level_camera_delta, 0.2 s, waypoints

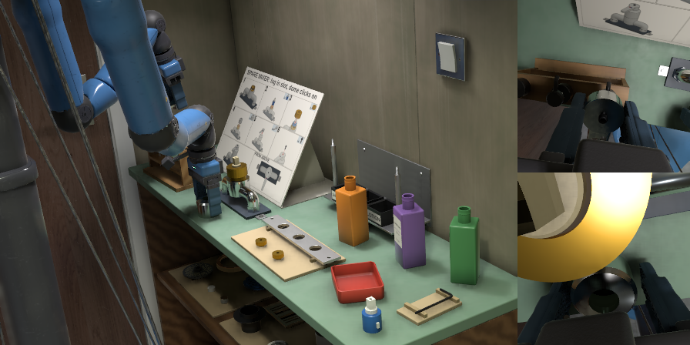R -207 778 1871, -1 100 0, 47 0 -88, 72. L -276 563 2097, 16 97 19, 47 10 -88, 38. Base. Camera 801, -4 35 94, 99 10 0

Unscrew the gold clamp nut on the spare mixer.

R500501500500500500500 L500500500500500500490 B500500500
